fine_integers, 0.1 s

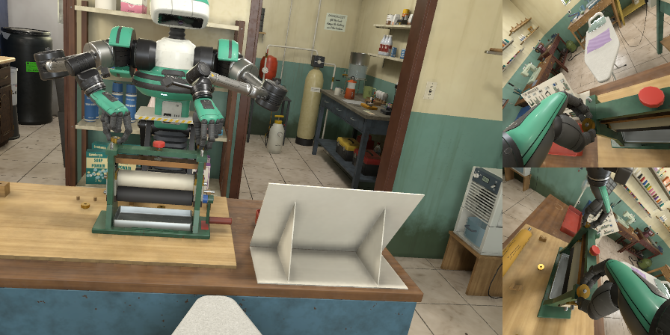R 547 -130 276, 0 -1 -100, 32 95 -1, 20, tips 15 30 124, 24 65 125, 7 65 125, -10 40 64, -21 39 57. L 545 119 277, 0 0 -100, -92 -40 0, 19, tips 16 -30 124, 23 -63 124, 6 -65 124, -9 -40 63, -21 -39 57. Base. Camera 1789 88 630, -94 14 -31, 11 99 12
54663,-13000,27612,5016,30946,-174,2002,1534,2952,12361,2389,6453,12498,663,6456,12471,-962,4021,6361,-2103,3909,5715,54498,11927,27719,26224,-17240,38,1888,1615,-2966,12361,2309,-6250,12412,583,-6457,12427,-946,-4048,6285,-2081,-3929,5679,0,0,0

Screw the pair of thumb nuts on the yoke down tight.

54617,-12941,27776,12194,28785,-149,439,1660,4543,11916,2268,5487,12304,547,5455,12173,-962,4021,6061,-2003,4009,5515,54440,11991,27784,21270,-23068,22,365,1615,-4629,11876,2230,-5639,12320,595,-5679,12139,-949,-4054,6057,-2024,-4028,5471,11,4,0
